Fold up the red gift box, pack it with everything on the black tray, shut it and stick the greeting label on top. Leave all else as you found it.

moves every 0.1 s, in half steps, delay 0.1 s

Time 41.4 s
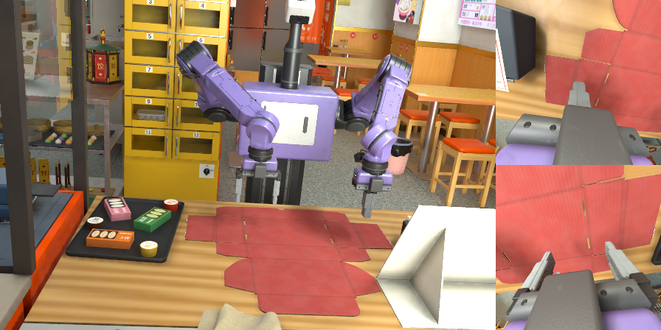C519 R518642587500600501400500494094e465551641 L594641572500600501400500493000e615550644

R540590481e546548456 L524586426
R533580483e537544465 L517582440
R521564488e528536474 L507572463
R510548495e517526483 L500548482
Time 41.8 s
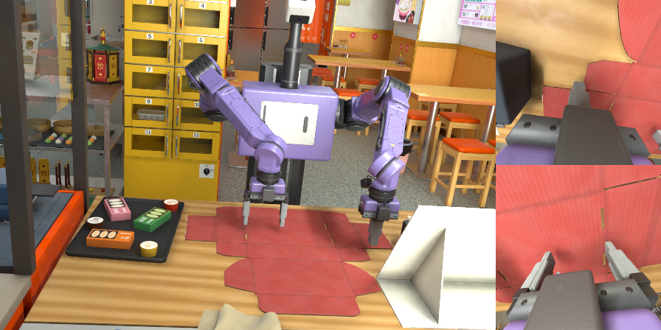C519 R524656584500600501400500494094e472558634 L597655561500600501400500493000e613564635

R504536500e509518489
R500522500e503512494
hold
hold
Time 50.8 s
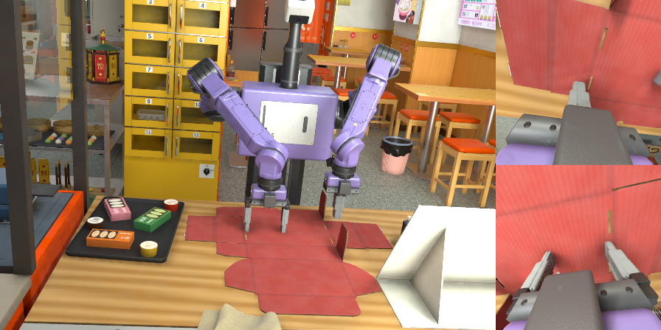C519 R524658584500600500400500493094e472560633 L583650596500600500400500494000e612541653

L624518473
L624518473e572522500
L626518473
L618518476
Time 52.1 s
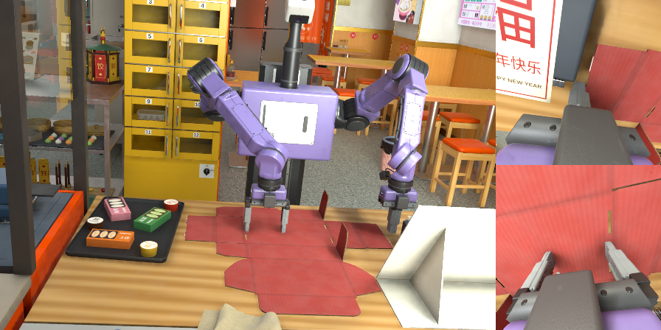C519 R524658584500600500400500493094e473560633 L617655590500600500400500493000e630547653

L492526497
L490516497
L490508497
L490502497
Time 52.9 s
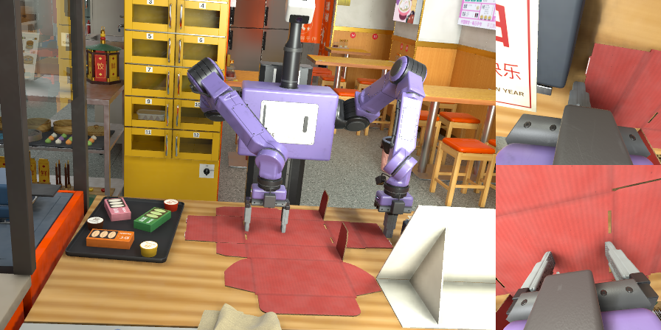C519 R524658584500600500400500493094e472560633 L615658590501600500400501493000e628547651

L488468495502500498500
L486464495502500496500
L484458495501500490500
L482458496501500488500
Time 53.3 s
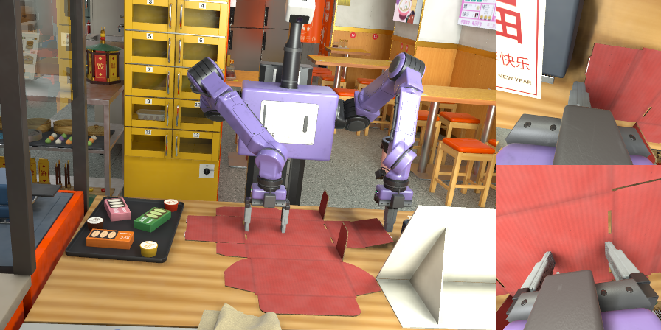C519 R524658584500600500400500493094e472560633 L614652590503600501400503493000e625544653

L479458494501500484500
L475460494499500488500
L467462495495500492500e473478516
L462470497490500503500
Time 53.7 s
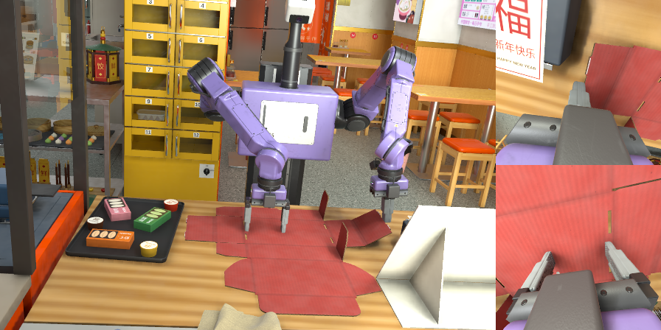C519 R524658584500600500400500493094e473560633 L611644590512599501401512493000e618540655

L458480500487502517500
L460492501484502527500
L466500503486500529500
L474506500486500527500
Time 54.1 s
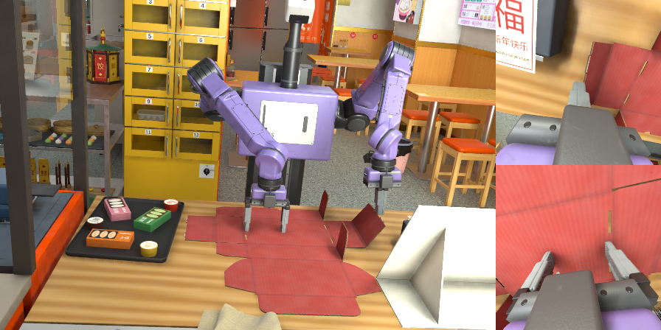C519 R524658584500600500400500493094e473560633 L605641591503600493400503493000e623537660

L478508500488498525500
L480510500488500525500
L482514500488498525500
L484516499488498525500
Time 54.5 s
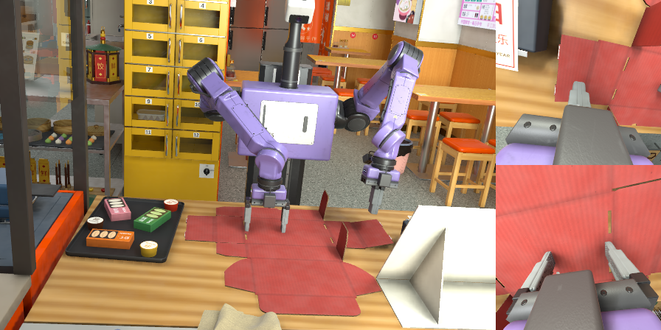C519 R524658584500600500400500493094e473560633 L601642591489598485401488493000e630538663

L486518499488498525500
L488518501488498525500
L490522501488498525500
L492522501490496525500
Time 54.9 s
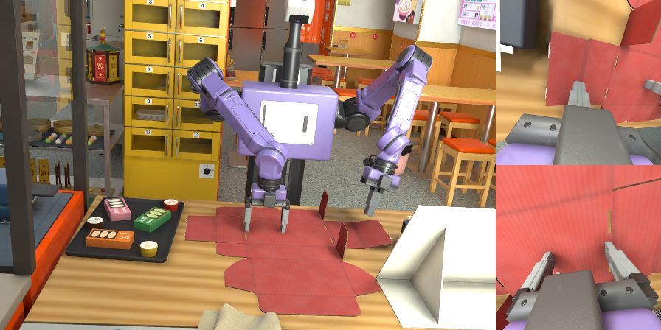C519 R524658584500600500400500493094e473560633 L598644592475594478404473494000e639542665

L492524501490496525500
L494526499492498527500
L494536499495498535500
L498534496497500532500
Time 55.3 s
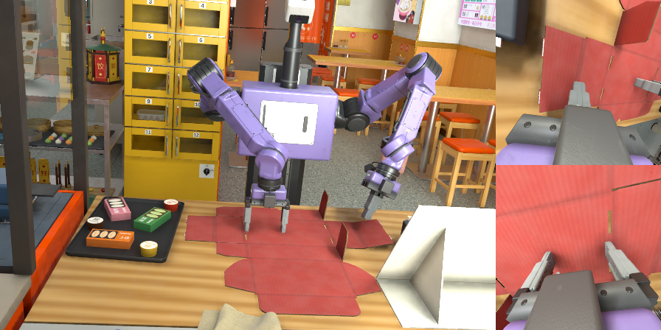C519 R524658584500600500400500493094e473560633 L597648592461588472409458494000e650550666

hold
hold
L500504496
hold
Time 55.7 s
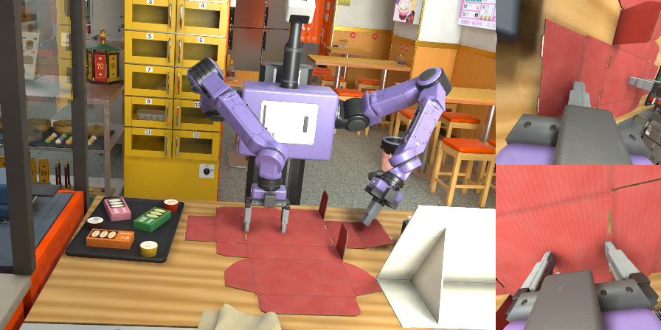C519 R524658584500600500400500493094e473560633 L597651592451582471415447495000e656557667

hold
hold
hold
L500514498501500508500
L500520498499500514500
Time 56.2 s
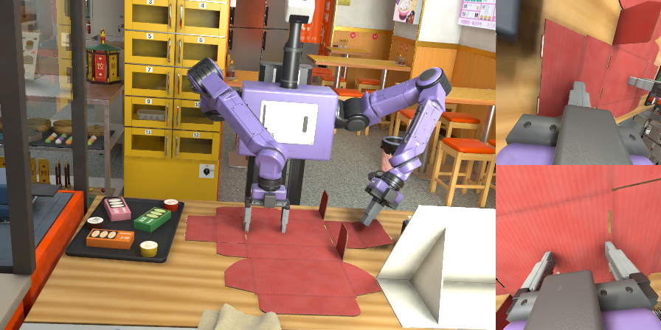C519 R524658584500600500400500493094e473560633 L597652592450582471416447495000e657558667

L496508496
L490482495500500504500
L477460492505502492500
L469452491511504483500
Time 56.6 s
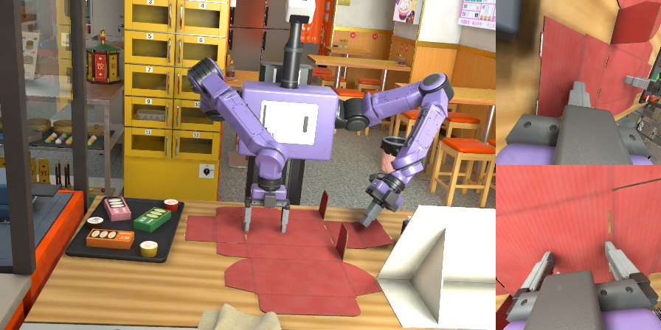C519 R524658584500600500400500493094e472560633 L595650592447580471418443495000e658559668

L460450483518508478500e429438468
L452452480524512476500e418446457
L440456479526512476500e409458447
L428464480526512476500
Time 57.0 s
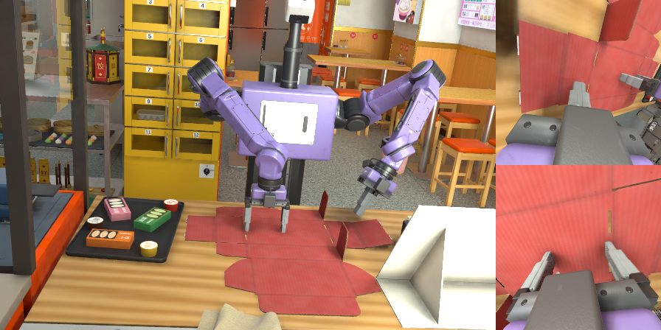C519 R524658584500600500400500493094e473560633 L588641590457589484410456494000e645549662

L420476481524510478500
L416486483520508478500
L416500485514504479500
L425504490508502477500
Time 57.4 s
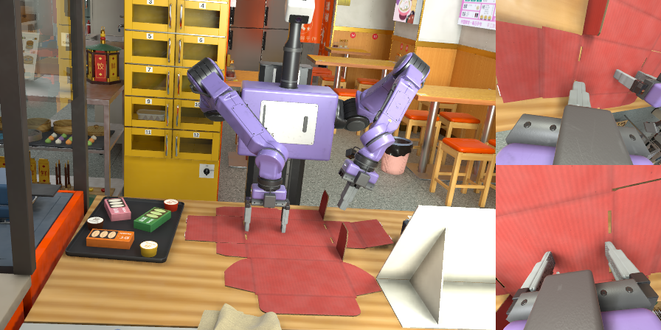C519 R524658584500600500400500493094e473560633 L574638588470595497405469493000e627545653

L463474493504502478500
R500518500 L506434496502500478500
R500500500 L538402497500500478500
R494478497500502500460 L542400498502502478540
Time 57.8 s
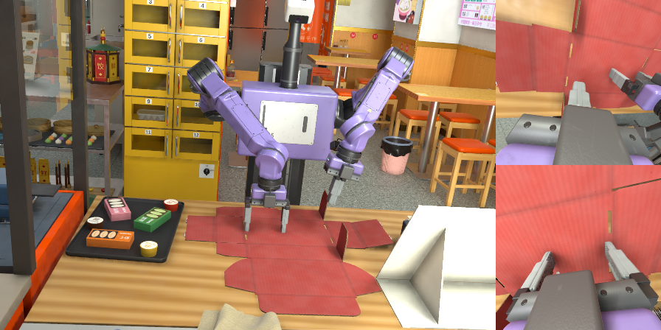C519 R524658584500600500400500493094e473560633 L571629587483598499402482493000e617540654

R470466478500500500460 L514436499500516480540
R440460459500500500460 L480476500501530484540
R417468445500500500460e452510502 L454508500499540486540e470514474
R408476438500500500460e452518500 L443524495499544488540e467520469
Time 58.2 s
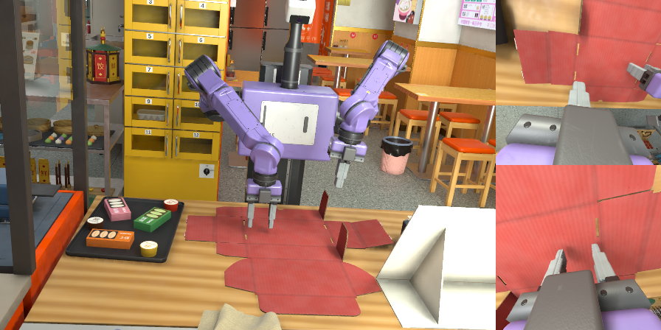C519 R517652579500600500400500493019e468558635 L571622587493600500400493507000e613538656

R408484432500500500481e457526496 L443532495499546490540
R412490429 L446540497499546492540
R416500427 L448554498497544494540
R417510425 L452572498497542494540
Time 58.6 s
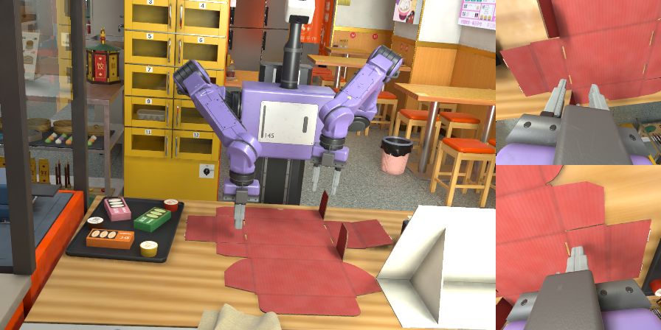C519 R501650567500600500400500493000e462563633 L561628586499600501406498533073e606543650

R419518423 L455588496498540498521
R423520424 L460600497500538498500
R447514446 L464604499500538500500
L466602499500536500500
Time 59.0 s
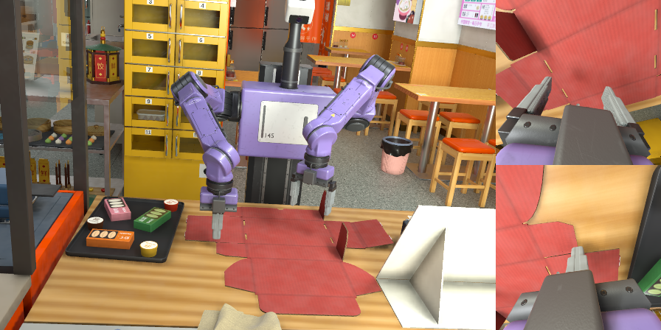C519 R488653555500600501400500493000e462572630 L554644585501600501416500554094e601551643

L472590500498528502500
L480574500498520502500e488544473
L490556501e494534480
L496542500
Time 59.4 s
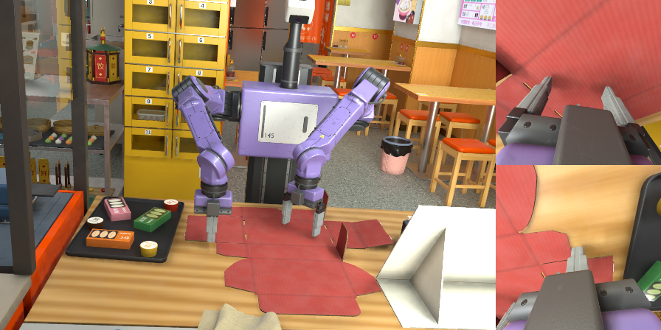C519 R488653554500600500400500493000e462573629 L550658585500600501424500565094e598559638

L500526500
R500502498
hold
hold
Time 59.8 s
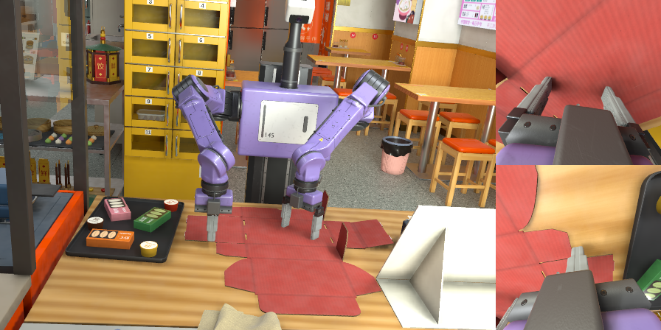C519 R488653554500600500400500493000e462573629 L550658585500600500424500565094e598559638

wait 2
R499504494
hold
R499506494
hold
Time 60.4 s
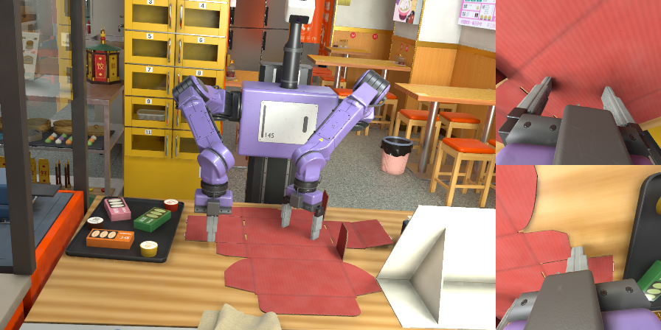C519 R488653554500600500400500493000e463573629 L550658585500600500424500565094e598559638

hold
hold
L500494500
R504502500502500500540 L506468501502498500500
R526492524500500500540 L535448507500482500500
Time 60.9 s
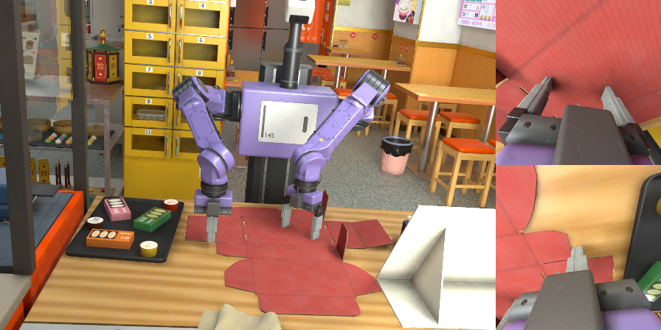C519 R488654553500600500400500493000e463574629 L550658585500600500424500566094e598559638

R555478554500500500540e488456519 L569438512500464500500
R575472576500500500540 L594442520500450500500
R583476581500498500540 L604448521500446500500
R583490577502498500514 L606456517500444500500
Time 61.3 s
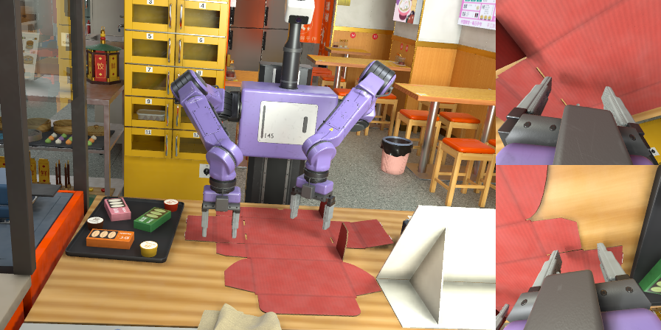C519 R497651562500600500400500493092e461565633 L561648588500600500413500549094e606548645

R582502571 L610462515502446500500e558456547
R582514567 L616472516502448500500e562466543
R581522561 L624482516502454498500e564476541
R579528558500500500500 L630496515500460498500e561484537
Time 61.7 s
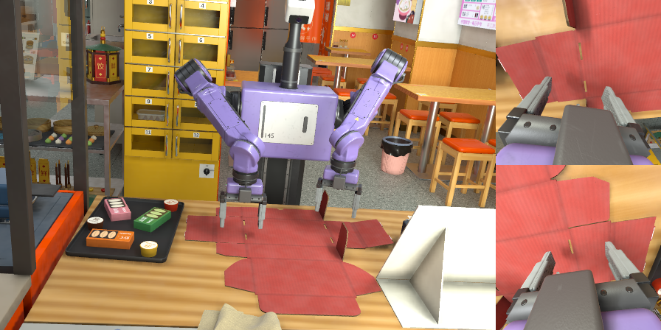C519 R510651574500600500400500493094e466560634 L580642590499600500402499520094e616542653

R575530552 L630508513500464498460
R560532541 L625516511500468502460
R541534529 L619524512502474504460
R519534514 L607538509501482508460
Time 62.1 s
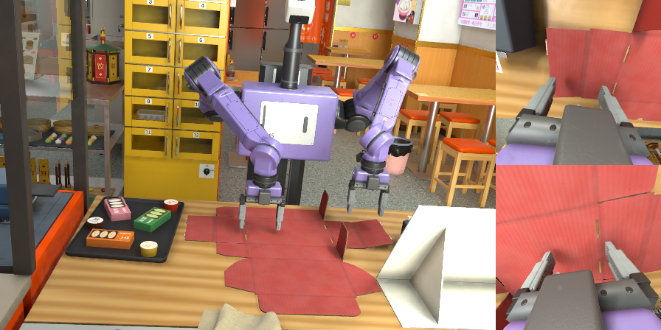C519 R522656582500600500400500493094e472559634 L601643592499600500400499498054e627541658

R507532507 L591548508501490510460
R502522502 L561540505499496510475
hold
R500522502 L510508497
